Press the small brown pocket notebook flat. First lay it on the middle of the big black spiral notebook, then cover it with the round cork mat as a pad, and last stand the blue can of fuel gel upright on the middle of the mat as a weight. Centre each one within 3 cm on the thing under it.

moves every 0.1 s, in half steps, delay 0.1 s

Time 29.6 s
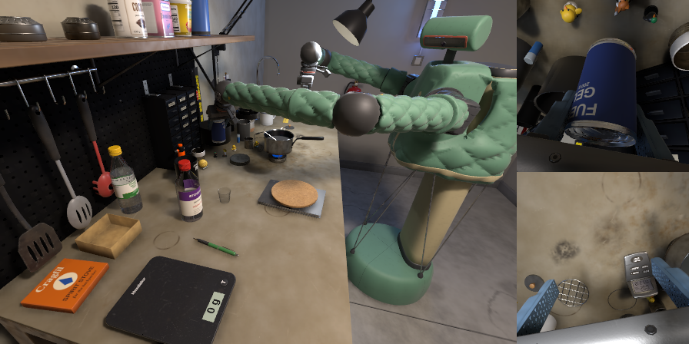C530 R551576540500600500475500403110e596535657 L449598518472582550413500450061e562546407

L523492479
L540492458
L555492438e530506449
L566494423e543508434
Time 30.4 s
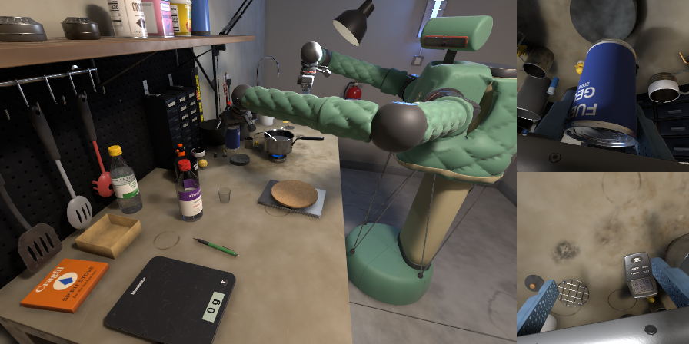C530 R552576540500600500475500403110e596535658 L471597492471582550413500450061e582548380

L576492417e565516435
L576494413e571516435
L576494413e571524439
L576496413e575526441
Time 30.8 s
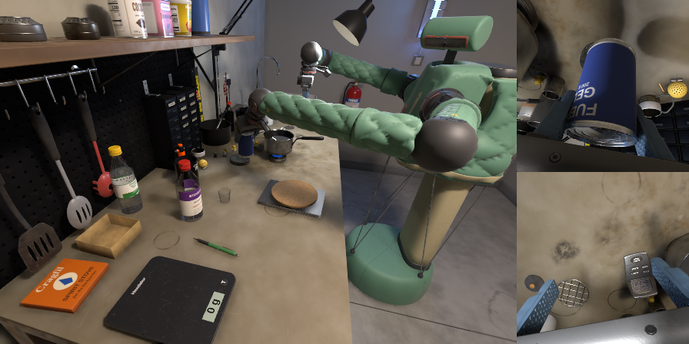C530 R551576540500600500475500403110e596535658 L486597475471582550413500450061e599551365

L576496413
L574496415
L576496413
L576496413
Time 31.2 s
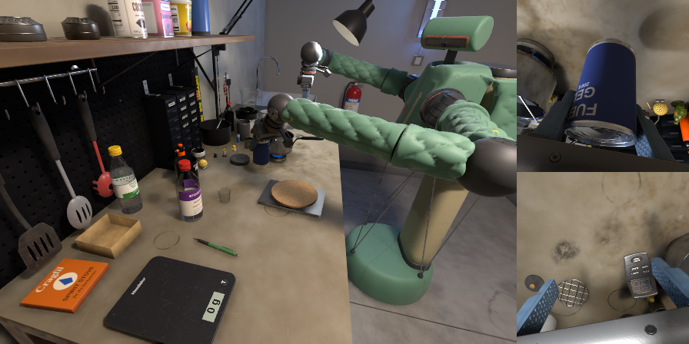C530 R551576540500600500475500403110e596535658 L501597457471582550413500450061e618558352

L576498413
L576496411
L574496415
L574498415
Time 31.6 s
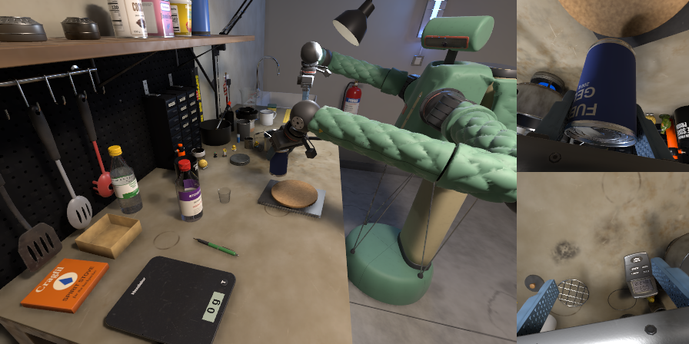C530 R552576540500600500475500403110e596535658 L516597438471582550413500450061e639565344

L570502423
L549522446
L525538473e526516495
L506538494
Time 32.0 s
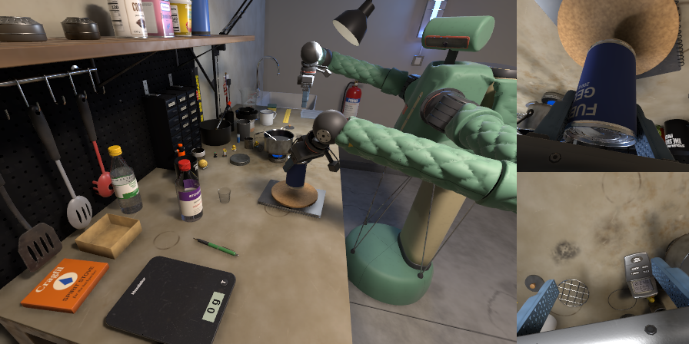C530 R552576540500600500474500403110e596536658 L526602427472582550413500450061e652570340

L502530500
L504514500
hold
hold
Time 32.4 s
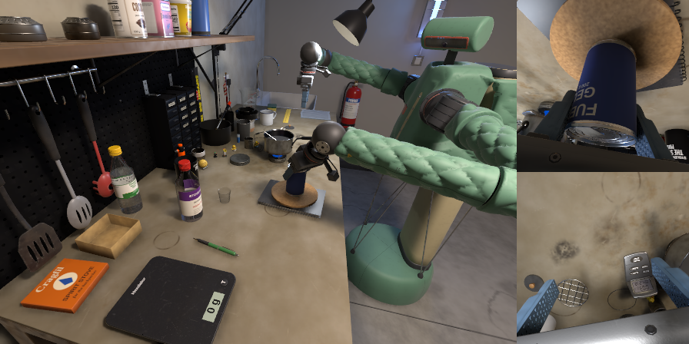C530 R551576540500600500475500403110e596536658 L526606427472582550413500450061e654571340

hold
R502498502
hold
L500496504
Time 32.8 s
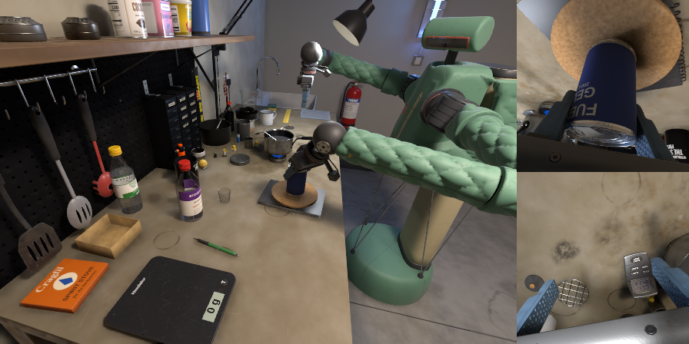C530 R551576540500600500475500403110e596536658 L526606427472582550413500450061e653571340

hold
L502494502
hold
L502494502
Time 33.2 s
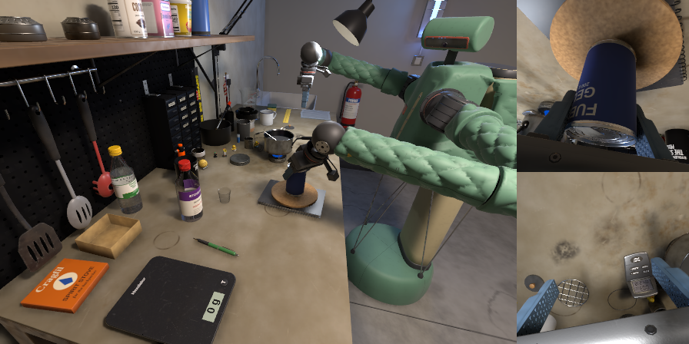C530 R551576540500600500475500403110e596536658 L526606427472582550413500450061e653571340

hold
L502496502500500500521
hold
hold
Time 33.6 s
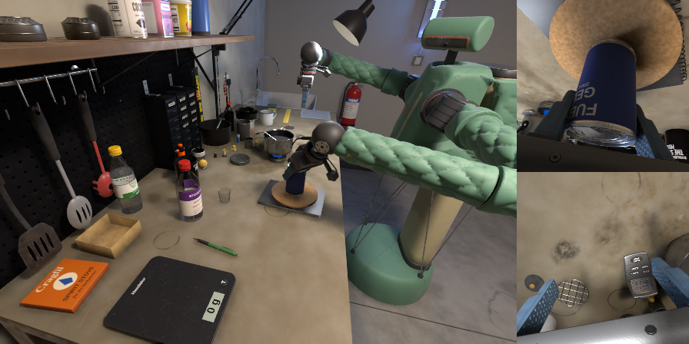C530 R551576540500600500475500403110e596536658 L526606427472582550413500450069e653571340

hold
hold
hold
L504492498
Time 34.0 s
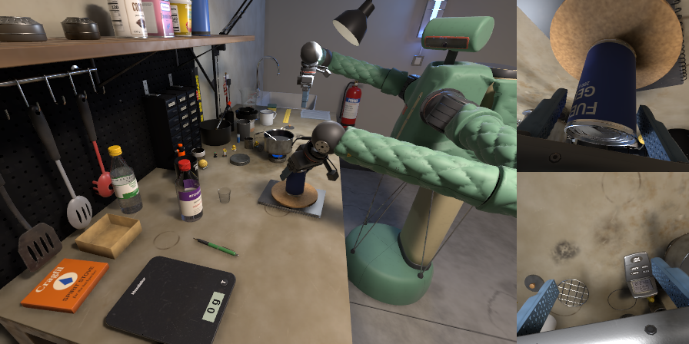C530 R551576540500600500475500403110e596536658 L526606427472582550413500450082e653571340

L508482492
L515464481
L521442469
L528426455
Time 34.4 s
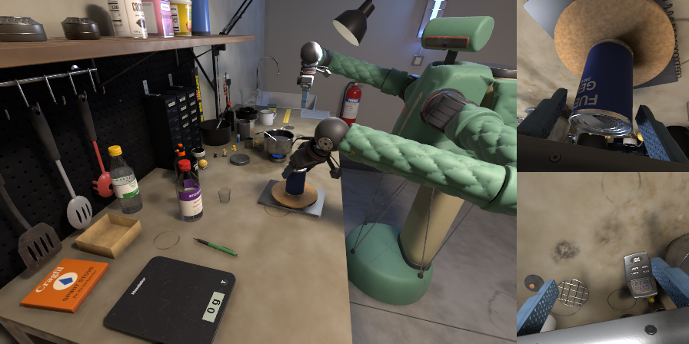C530 R551576540500600500475500403110e596536658 L528600423472582550413500450082e656571339

L535418446e524514497
L539420440e526516497
L537428442e520514499
L530442451e516510499
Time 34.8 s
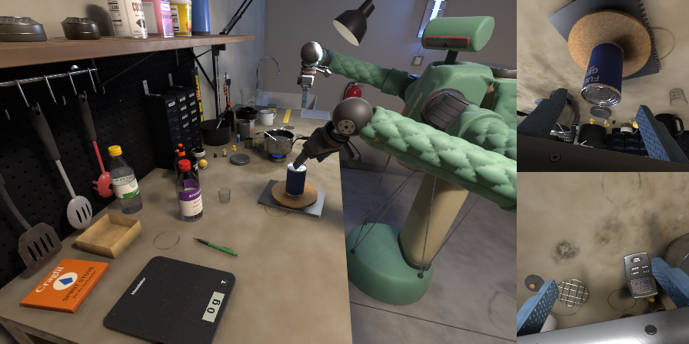C530 R551576540500600500475500403110e596536658 L535585411472582550413500450082e663575339

L521460469
L513478485
L506488494
hold
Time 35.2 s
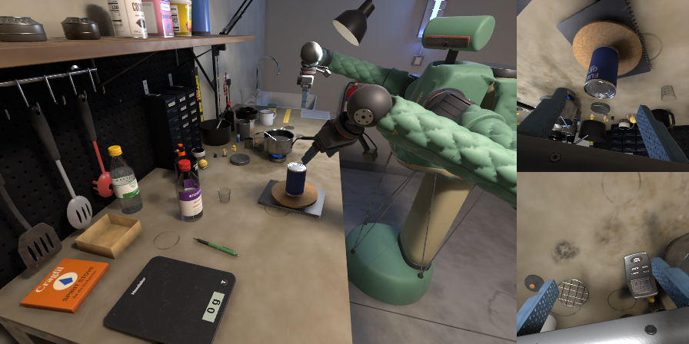C530 R551576540500600500475500403110e596536658 L537580406472582550413500450082e665576339

hold
R504496502
hold
L504496502
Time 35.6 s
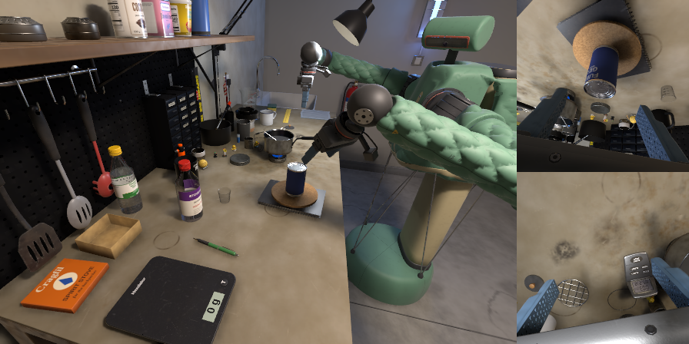C530 R551576540500600500475500403110e596536658 L537580406472582550413500450082e665576338

L504496500
hold
hold
L504496502
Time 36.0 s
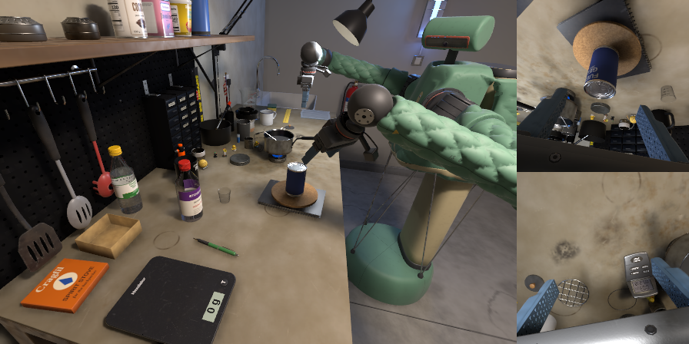C530 R551576540500600500475500403110e596536658 L538580406472582550413500450082e666576338

hold
hold
hold
hold
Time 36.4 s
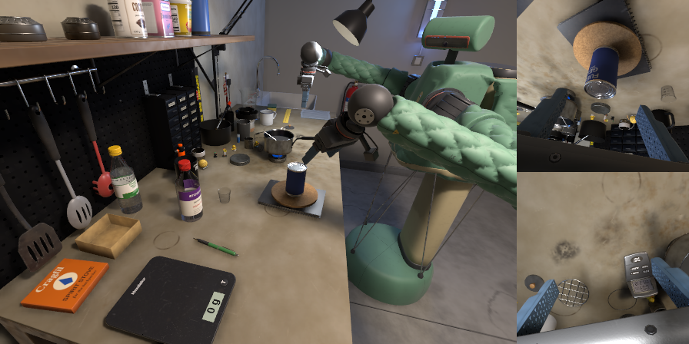C530 R551576540500600500475500403110e596536658 L538580406472582550413500450082e666576338

hold
hold
hold
hold
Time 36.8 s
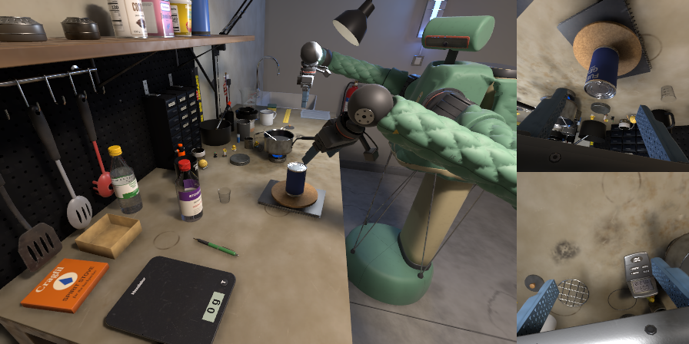C530 R551576540500600500475500403110e596536658 L538580406472582550413500450082e666576338

hold
hold
hold
hold
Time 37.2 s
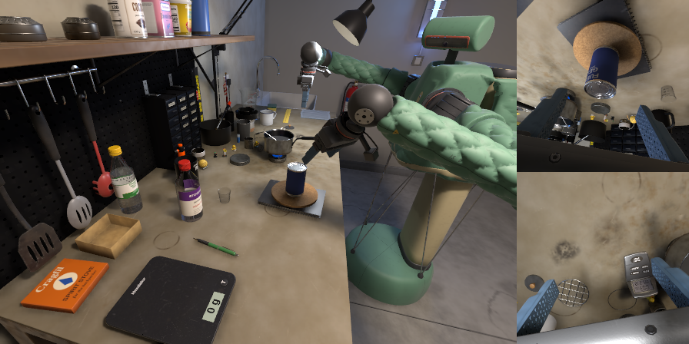C530 R551576540500600500475500403110e596536658 L538580406472582550413500450082e666576338

hold
hold
hold
hold
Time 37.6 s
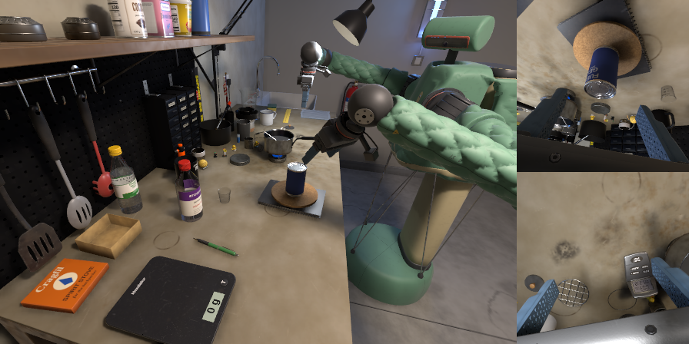C530 R551576540500600500475500403110e596536658 L538580406472582550413500450082e666576338

done
